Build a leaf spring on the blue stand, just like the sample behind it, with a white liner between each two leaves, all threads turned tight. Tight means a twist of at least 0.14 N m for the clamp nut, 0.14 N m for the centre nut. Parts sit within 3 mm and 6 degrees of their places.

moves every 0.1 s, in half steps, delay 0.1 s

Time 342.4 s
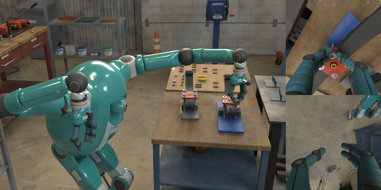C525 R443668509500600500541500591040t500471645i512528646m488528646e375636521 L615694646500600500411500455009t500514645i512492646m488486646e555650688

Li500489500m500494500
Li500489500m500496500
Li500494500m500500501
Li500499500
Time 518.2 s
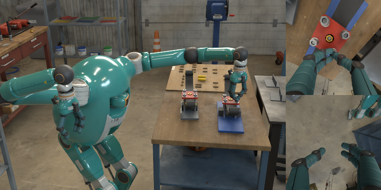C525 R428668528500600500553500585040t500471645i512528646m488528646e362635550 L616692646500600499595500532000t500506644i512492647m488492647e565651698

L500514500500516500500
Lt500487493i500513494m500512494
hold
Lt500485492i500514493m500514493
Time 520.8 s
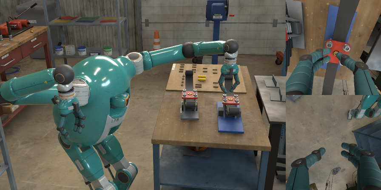C525 R429668528500600500553500585040t500471645i512528646m488528646e362635550 L606686660501600500600499497014t500516646i512485646m488485646e562649715

L490530514
L497522505
hold
L500504500
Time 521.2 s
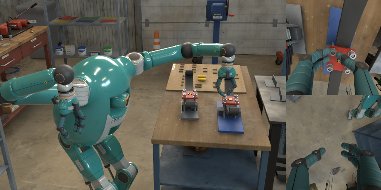C525 R429668528500600500553500585040t500471645i512528646m488528646e362635550 L604692663500600500600500494014t500516646i512485646m488485646e561651721

hold
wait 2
L500500502500504500500t500494500i500504500m500505500
L500500502500506500500
L500500502500504500500t500494500i500505500m500505500
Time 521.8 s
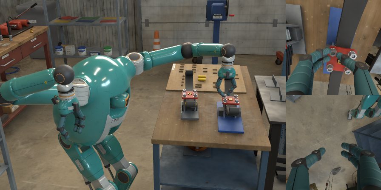C525 R429668528500600500553500585040t500471645i512528646m488528646e362635550 L604692663500600500600500493012t500515646i512486646m488486647e561651721

Lt500499500i500505500m500505500
Li500505500m500505500
Li500505500m500505500
Lt500497499i500501500m500501500
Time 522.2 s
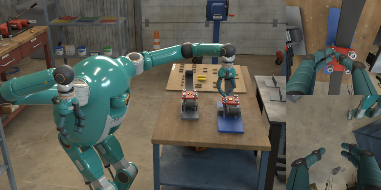C525 R429668528500600500553500585040t500471645i512528646m488528646e362635550 L604692663500600500600500491004t500512646i512491647m488491647e561651721

Lt500492497i500504498m500504498
L502508500t500491497i500504498m500505498
L500512500i500505498
L502514500t500496499m500505498
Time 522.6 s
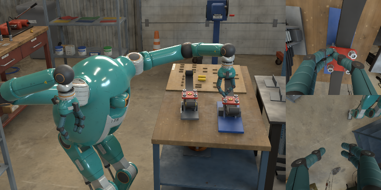C525 R429668528500600500553500585040t500471645i512528646m488528646e362635550 L604692663500600500600500491000t500506644i512492647m488492647e561651721

Lt500495498i500506497m500506497
Lt500494498i500507497m500507497
hold
L500514500500502502500t500493497i500508497m500508497
L500514500500510502500t500492496i500509496m500509496
L500514500500518502500
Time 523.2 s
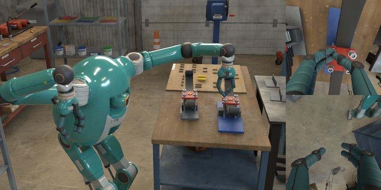C525 R429668528500600500553500585040t500471645i512528646m488528646e362635550 L604692663500600500599500490000t500506644i512492647m488492647e561651722

L500514500502524500500t500490495i500510495m500510495e502498498
L502514500502524500500e500498500
L502512500500514502500t500488495i500511495m500511495
hold
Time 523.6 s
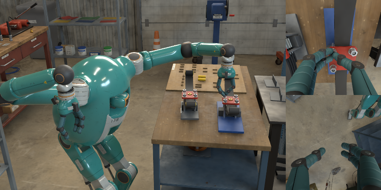C525 R428668528500600500553500585040t500471645i512528646m488528646e362635550 L604692663501600500597499475000t500506644i512492646m488492647e561650722

Lt500487493i500513494m500513494
hold
Lt500486492i500514493m500514493
hold
L500512500500504500500t500484492i500516493m500515493
L500512500500516500500
L500512500502528502500t500483490i500517492m500517492
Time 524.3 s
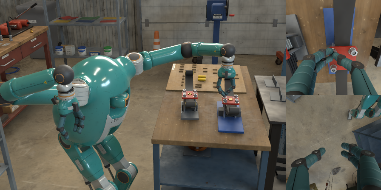C525 R429668528500600500553500585040t500471645i512528646m488528646e362636549 L604692663500600499596499474000t500506644i512492646m488492647e561651722

L500512500502532502500
L500512500500530500500t500481489i500518491m500518491
L500512500500520500500
Lt500479488i500519490m500519490
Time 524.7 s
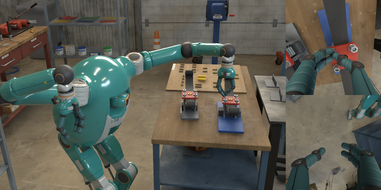C525 R429668528500600500553500585040t500471645i512528646m488528646e362636549 L604692663501600500589499455000t500506644i512492647m488492647e561651722

hold
Lt500478487i500520490m500520490
hold
Lt500477486i500521489m500521489
L502512500500504502500
L500512500500516502500
L500512500502526500500
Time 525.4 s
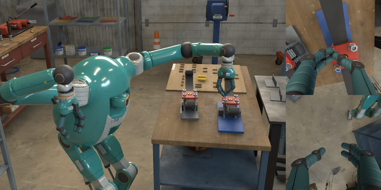C525 R429668528500600500553500585040t500471645i512528646m488528646e362636549 L604692663500600500588499452000t500506644i512492647m488492647e561651722

L500512500502520500500
hold
hold
L500506500i500522489
